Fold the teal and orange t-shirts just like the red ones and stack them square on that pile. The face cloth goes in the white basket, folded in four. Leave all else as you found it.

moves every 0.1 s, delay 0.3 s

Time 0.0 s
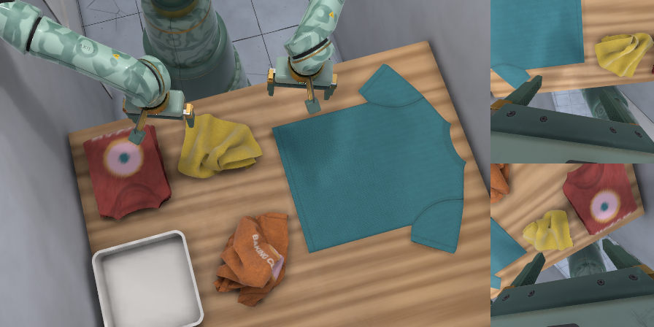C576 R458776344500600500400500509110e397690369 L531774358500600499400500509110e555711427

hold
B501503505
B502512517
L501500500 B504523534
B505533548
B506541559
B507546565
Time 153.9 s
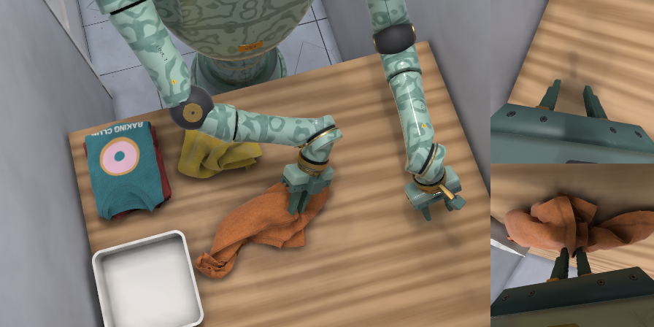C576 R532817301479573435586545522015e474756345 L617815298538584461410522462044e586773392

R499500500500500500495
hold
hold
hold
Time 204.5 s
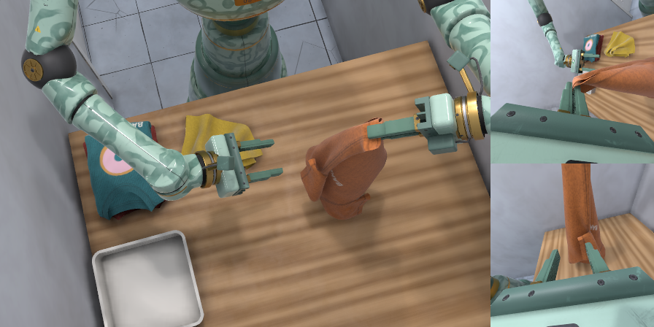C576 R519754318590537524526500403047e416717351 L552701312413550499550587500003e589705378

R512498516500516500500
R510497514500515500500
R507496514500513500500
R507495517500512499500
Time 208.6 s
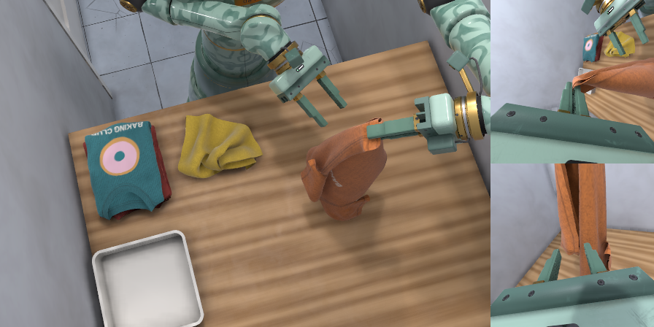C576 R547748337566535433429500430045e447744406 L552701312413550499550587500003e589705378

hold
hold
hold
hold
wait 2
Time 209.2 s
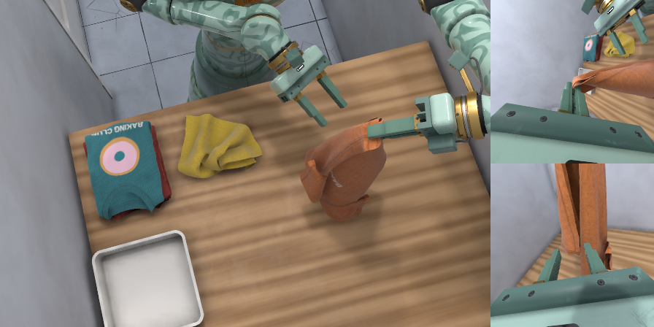C576 R547748337566535433429500430045e447744406 L552701312413550499550587500003e589705378

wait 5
L500499501503498500500
L500499500506496500500e498501500
L500499500510493500500
L500499499513491501500
L500499499514490501500
L501499500514490500500
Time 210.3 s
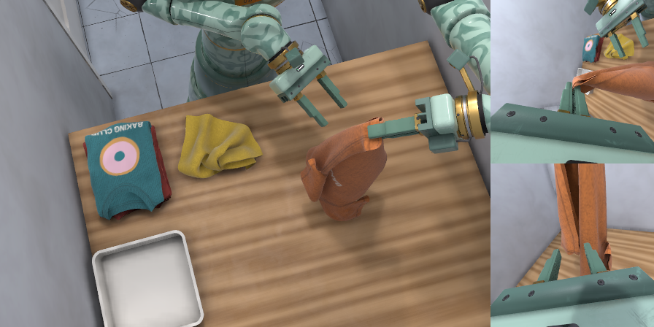C576 R547748337566535433429500430045e447744406 L552701312413550498550586507003e589705378

L501499500514490500500
L501499499514490500500
L500499499514490501500
L500498500514490500500
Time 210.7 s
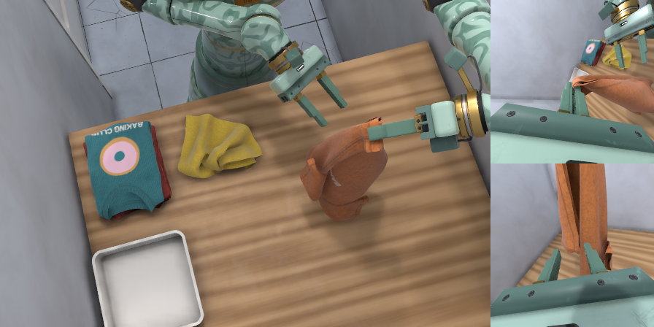C576 R547748337566535433429500430045e447744406 L552701312414551496547582531003e591705378

L501499500514491500500
L501499500515491500500
L500499499515490501500
L500499499514490500500
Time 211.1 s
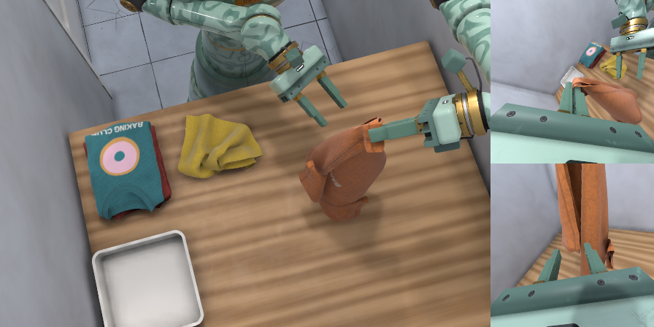C576 R547748337566535433429500430045e447744406 L552700311415552494541574554003e593704379

L500499500511492500500
L500499500508494500500
hold
hold
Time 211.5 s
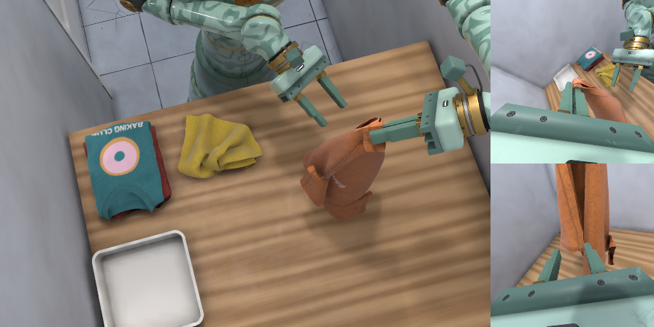C576 R547748337566535433429500430045e447744406 L552700311415553493533562571003e595702380

hold
hold
hold
hold
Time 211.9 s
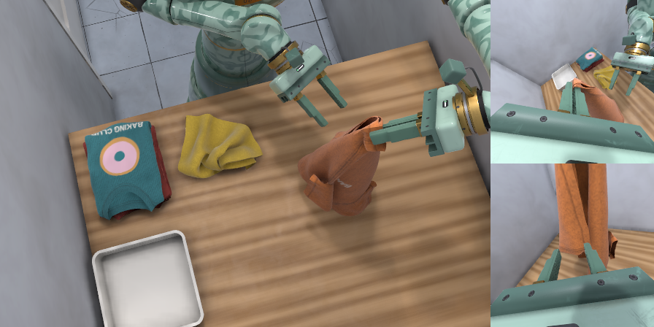C576 R547748337566535433429500430045e447744406 L552700311416553493529557577003e596702380

hold
hold
hold
hold
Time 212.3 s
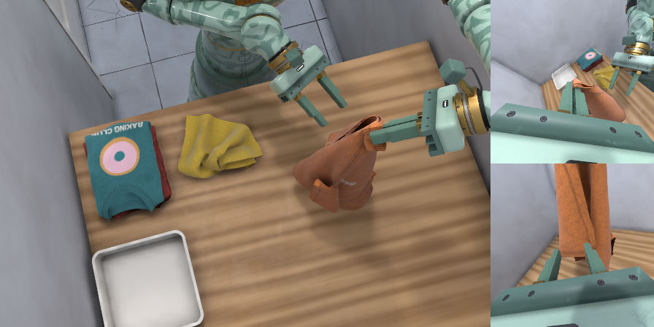C576 R547748337566535433429500430045e447744406 L552700311416553493529557577003e596702380

hold
hold
hold
hold
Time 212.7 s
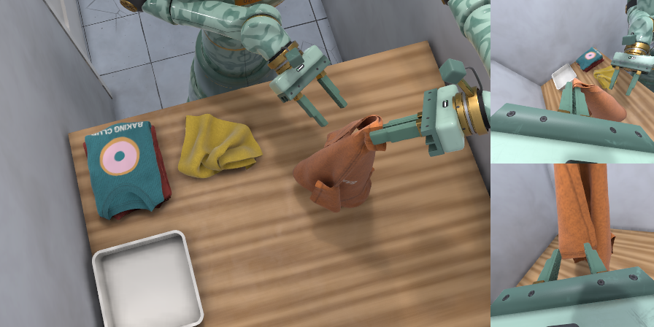C576 R547748337566535433429500430045e447744406 L552700311416553493529557577003e596702380

hold
hold
hold
hold
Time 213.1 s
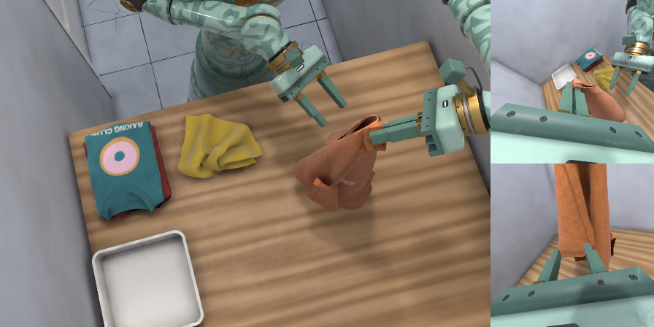C576 R547748337566535433429500430045e447744406 L552700311416553493529557577003e596702380

hold
hold
hold
hold
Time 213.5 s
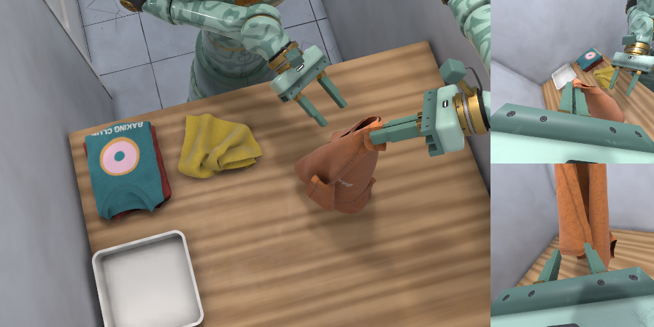C576 R547748337566535433429500430045e447744406 L552700311416553493529557577003e596702380

hold
hold
hold
hold
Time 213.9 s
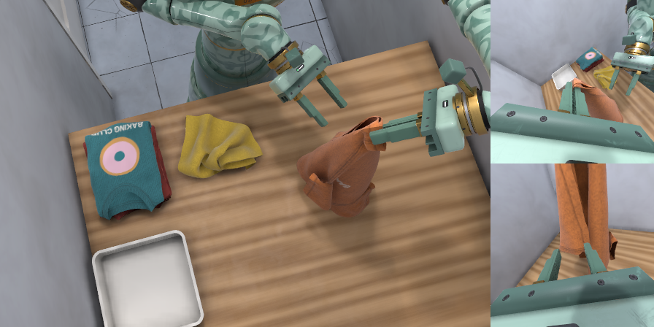C576 R547748337566535433429500430045e447744406 L552700311416553493529557577003e596702380

hold
hold
R500486495500497500496
R500473490500495500492
R500466487499494500500
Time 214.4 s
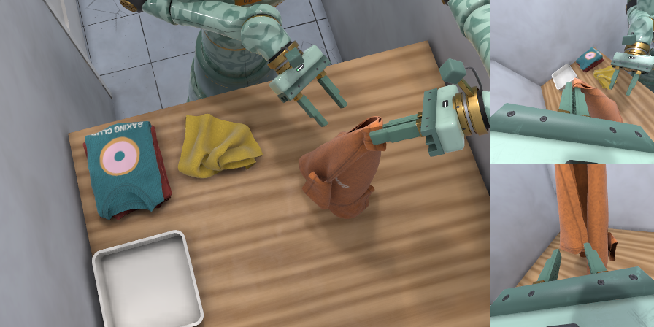C576 R547748337566535433429500430045e447744406 L552700311416553493529557577003e596702380

R500467488500494500496 L500500500501500500500
R501466488500494499500
R501465488500494499495
R501466488500494500500
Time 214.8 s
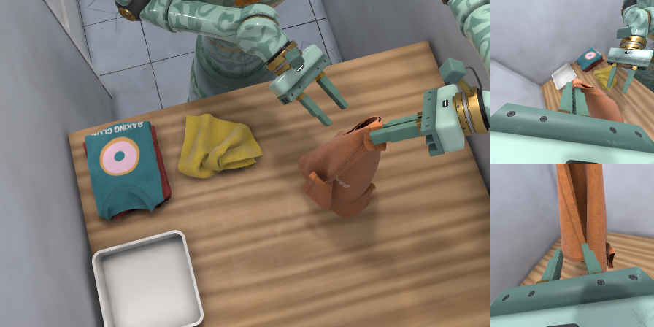C576 R547740334569534437433500426037e447744399 L552700311416553493529557577003e596702380

R500468489500494500500e503492469
R500479494500496500500e501494479
Re500497491
hold
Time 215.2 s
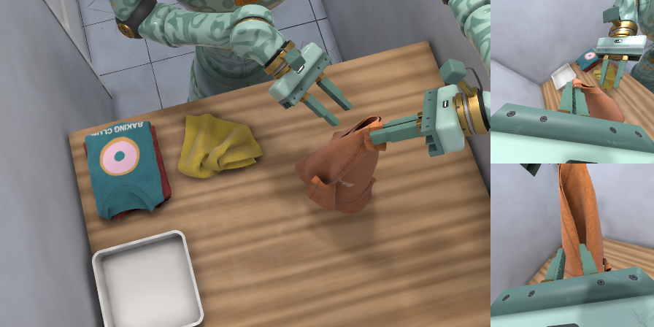C576 R547726329575534443439500421028e448742388 L552700311416553493529557577003e596702380

hold
R500500500
hold
R499500499
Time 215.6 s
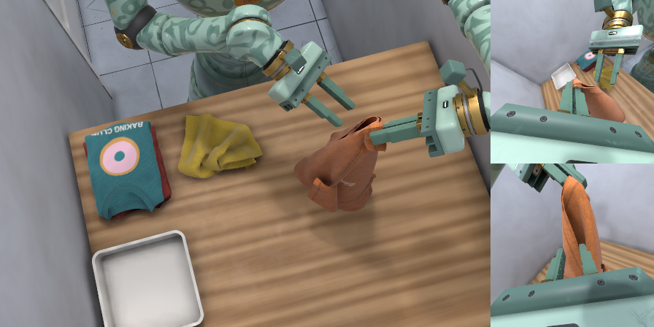C576 R547720327577534446442500418028e449740382 L552700311416553493530557577003e596702380

R499500499
hold
hold
hold
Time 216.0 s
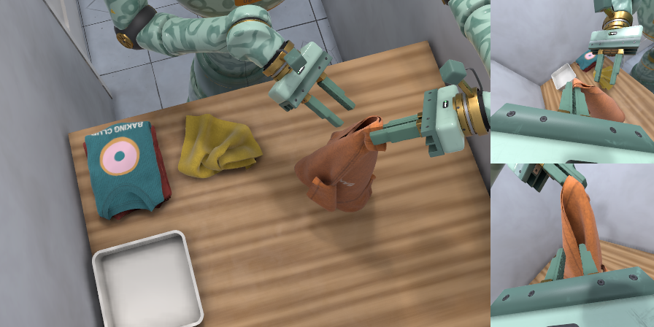C576 R547721327577534446442500418028e449740382 L552700311416553493530557577003e596702380

hold
R500500501
hold
hold
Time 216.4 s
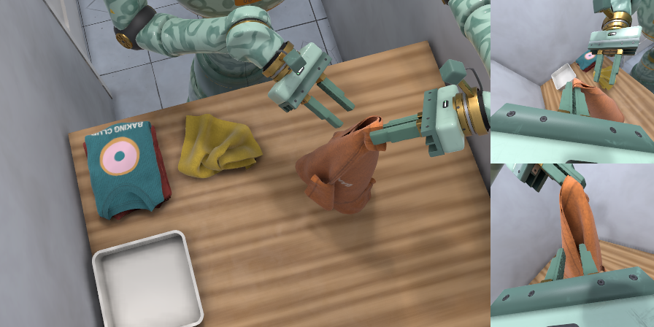C576 R547721326577534446442500418028e448740382 L552700311416553493530557577003e596702380

hold
hold
hold
hold
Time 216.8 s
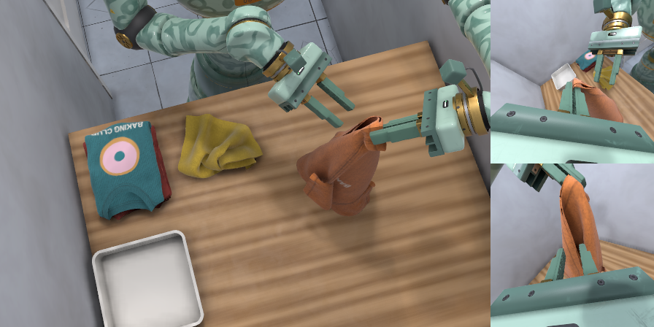C576 R547721327577534446442500418028e448740382 L552700311416553493530557577003e596702380

R503500500500498500503
R508501499500496500507
R512503498500494500500
R514503497500492500500
R516504497500489500500
R515504498500486500500
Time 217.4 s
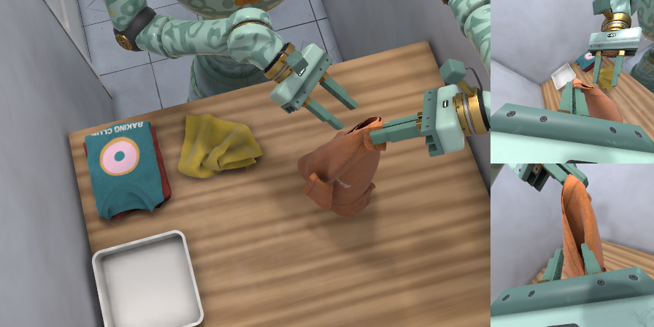C576 R548721326578534448444500417035e449740380 L552700311416553493530557577003e596702380

R513505498500484500500
R510504499500483499500
R505506500500487499500
R501508500500492500500
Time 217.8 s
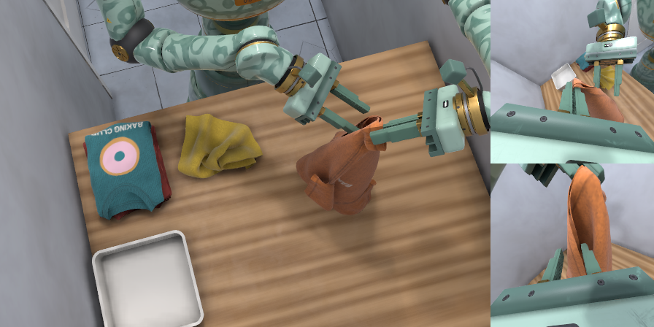C576 R555723325585534459457500410035e447736371 L553700311416553493529557577003e596702380

R499510501
R499512502500498500500
R498515503500498500500 L500499501
R498517503500498500500
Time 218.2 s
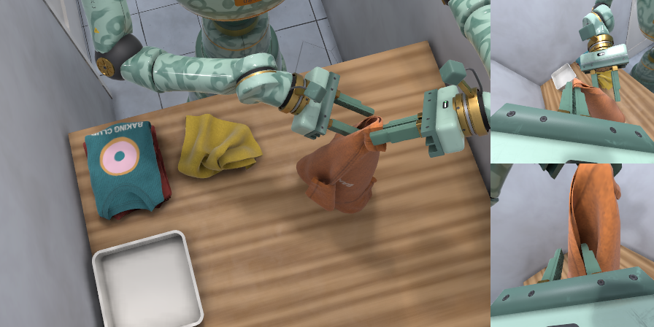C576 R558726324591534475474500403035e443731361 L552700311416553493529557577003e596702380

R497518504500498500500
R496519505
R496518505500499500500
R497513505500499500500
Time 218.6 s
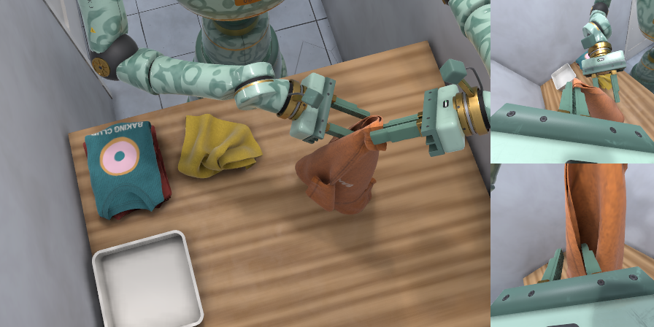C576 R557732325591534478477500403035e441731361 L553700311416553493529557577003e596702380

hold
R499502501
hold
hold
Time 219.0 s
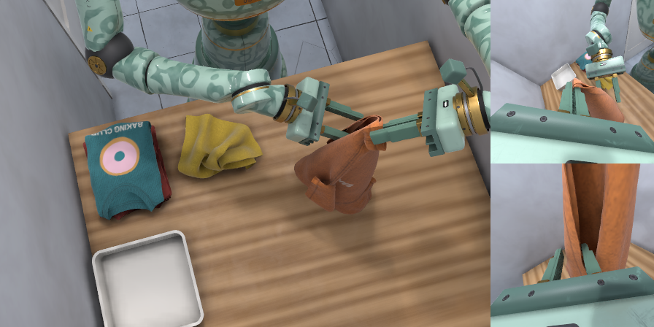C576 R556739327592534479478500402035e438732363 L553700311416553493530557577003e596702380

hold
hold
R500499501
hold
hold
R500499501
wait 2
R499503501500499500500
R498507502
R496513503500499500500
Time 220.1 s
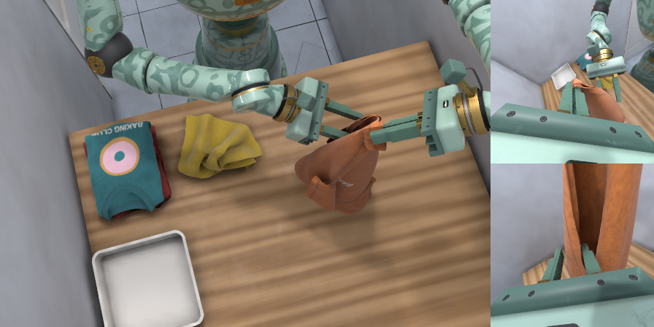C576 R556739327592534480478500402035e438732363 L553700311416553493530557577003e596702380

R496516504500498500500
R496518504
R496518504500498500500
R495518504500498500500
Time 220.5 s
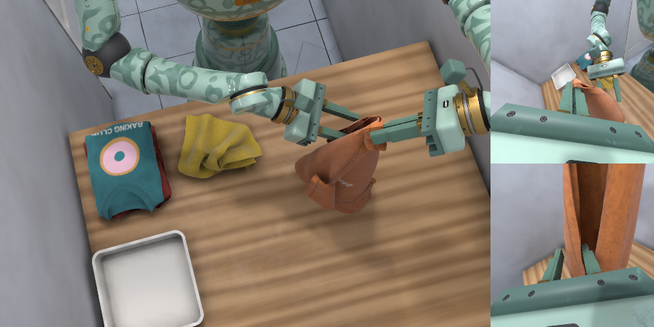C576 R555743328592534481480500402035e437732363 L553700311416553493530557577003e596702380

R495517503500498500500
R496514503
R498510502500499500500e498501501
R499505502
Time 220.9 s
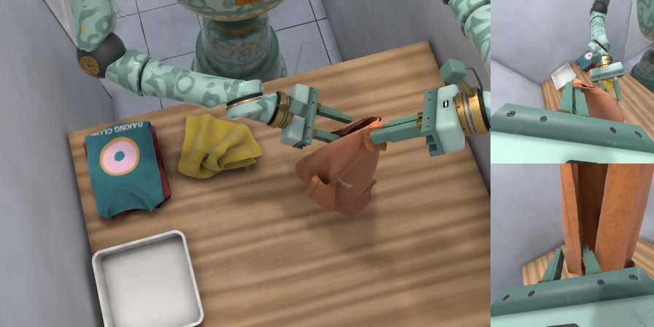C576 R553750330593534484483500402035e434732363 L553700311416553493529557577003e596702380

hold
hold
R499500500
hold
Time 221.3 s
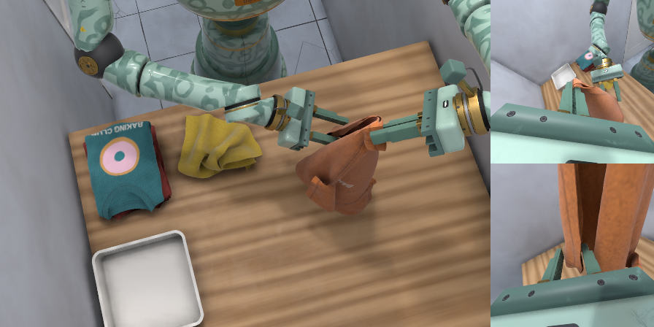C576 R553754330593534485484500401035e433732363 L553700311416553493529557577003e596702380

hold
R496499501500500500485
R492499502500500500490
R493499502500500500470
R496499501
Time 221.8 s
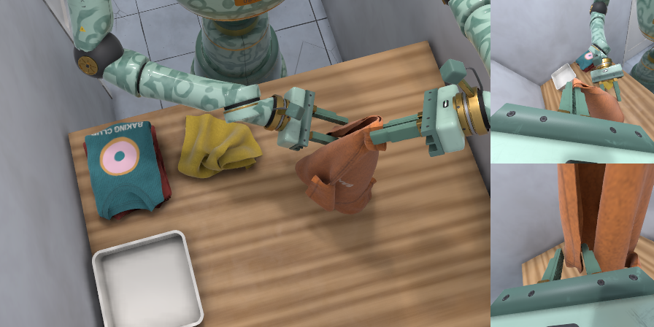C576 R552754330593534485484500401035e433732363 L553700311416553493530557577003e596702380

hold
hold
hold
hold
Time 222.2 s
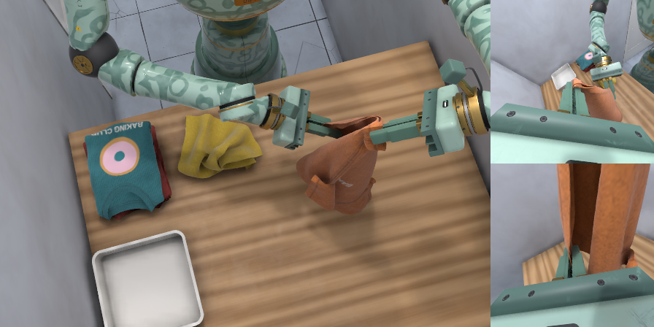C576 R550754331593534485484500401003e430732363 L552700311416553493530557577003e596702380

hold
hold
hold
hold
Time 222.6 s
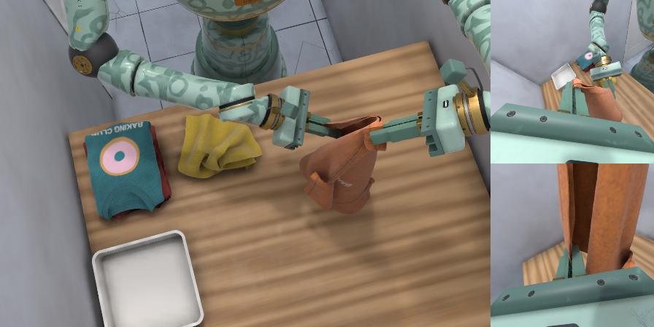C576 R550754331593534485484500401003e430732363 L553700311416553493530557577003e596702380

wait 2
R498499497498500503500 L501503494499497498500
R496498491495501506500 L503507487497493496500
R493495484492503509500 L506511479496489494500
R491493479489504511500 L508514473494485492500e488510498
R491491477488504513500 L509514472494484491500e487511498
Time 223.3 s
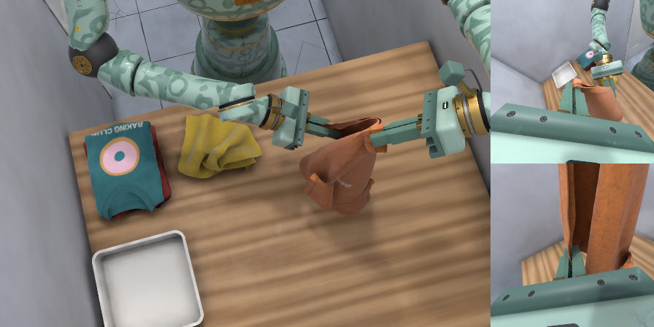C576 R549754330592536484484498401003e430732363 L553701309417555490529557577003e596702380

R491491475488504513500 L510513472493483490500
R492489474488504513500 L513512473493483490500
R492487473487504513500 L516511475493483490500
R493486472488504513500 L519509478494483490500
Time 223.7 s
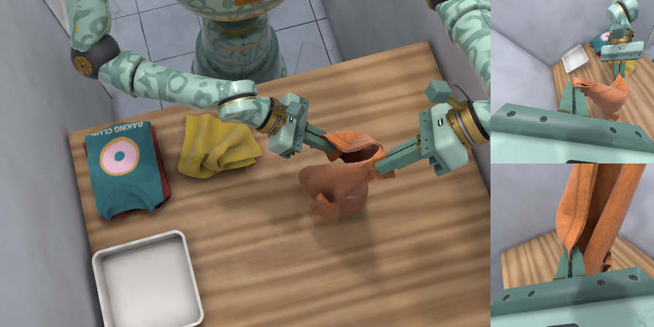C576 R546751321584547474481480404003e432731362 L556706298427562471520560577003e592705379

R493484472488504513500 L522507479494483490500
R494483471488504513500 L523506481493483490500
R495481470487504514500 L524504483493483490500
R496480471488504513500 L526503486493483491500
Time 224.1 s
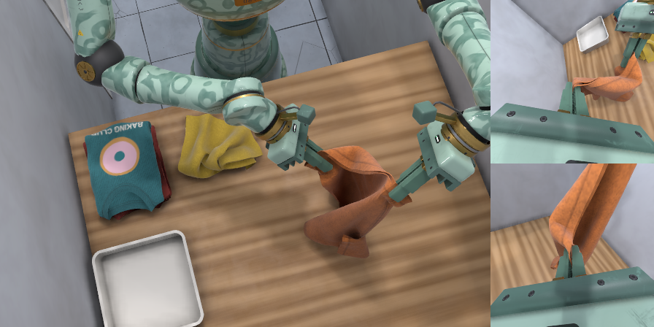C576 R543747311574556462481463409003e435728357 L562710289443567452512565575003e589708380

R497477471488504513500 L527502488493484491500
R498476470487504513500 L529501491493484490500
R499475470487504513500 L529498493494483490500e499507506
R500473470488504513500 L530497496494483490500e498507506
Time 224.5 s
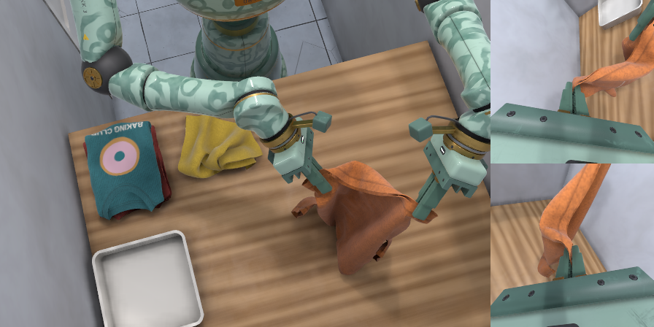C576 R540738297559561447486443419003e440722351 L573713281468567433502571570003e589710381

R501471470488504513500 L530495498493484490500
R502469470487504513500 L531494502493484490500
R504468471487504513500 L530494505494483491500
R506466471488504513500 L530492508494483491500
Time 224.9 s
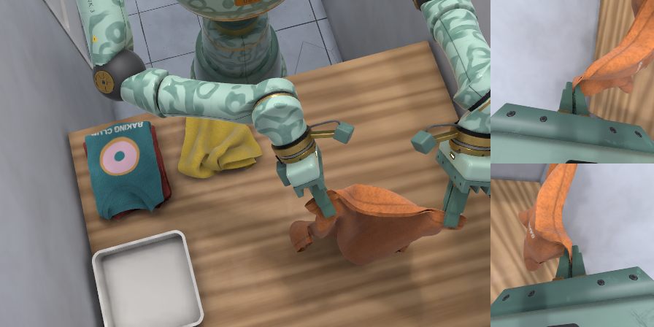C576 R540728284544561434495428431003e448714344 L585712278494563423497577563003e589713383

R507466472488504512500 L529491509494484491500
R506471477490503510500 L525492508495487492500
R505478484492502507500 L519493506496491494500
R502488492 L510496504498495496500
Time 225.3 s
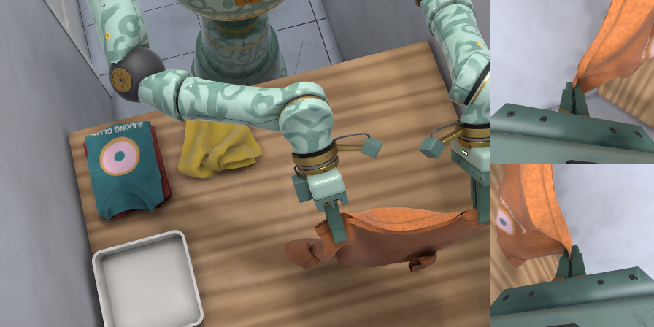C576 R541715272528555422506418444003e458703339 L598709280520555419494583555003e590715387

R500495497498500501500
hold
hold
hold
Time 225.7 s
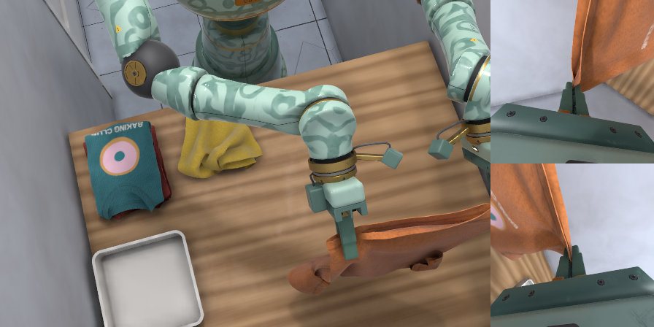C576 R543707266522550416512414451003e465695338 L605707282533549420494586550003e591717389

hold
R500499501 L499499501499500500500
hold
hold
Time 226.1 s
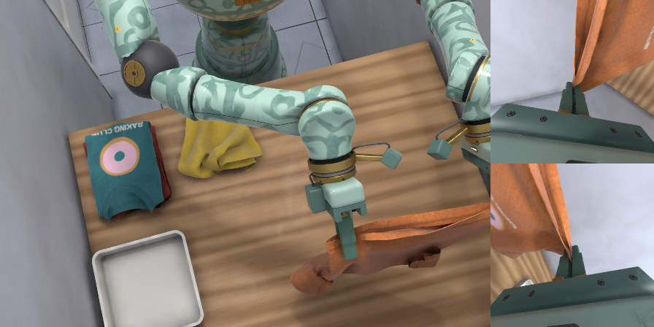C576 R543707266522550416512413451003e465695338 L604707282533549420494586550003e591717389

hold
hold
hold
hold
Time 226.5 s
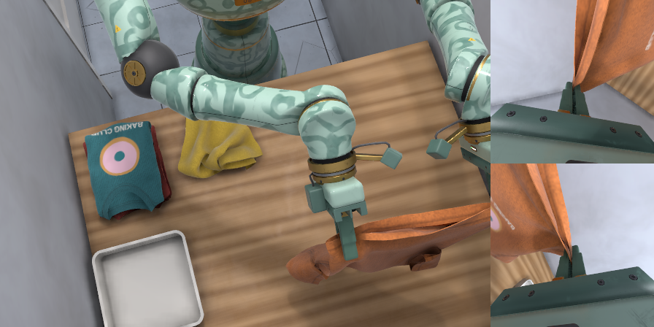C576 R543707266522550416512414451003e465695338 L604707282533549419494587550003e591717389

hold
hold
hold
hold
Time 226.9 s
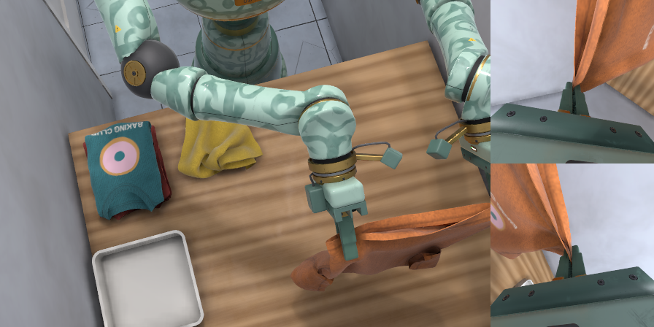C576 R543707266522550416512414451003e465695338 L604707282533549419494586550003e591717389

hold
hold
hold
hold
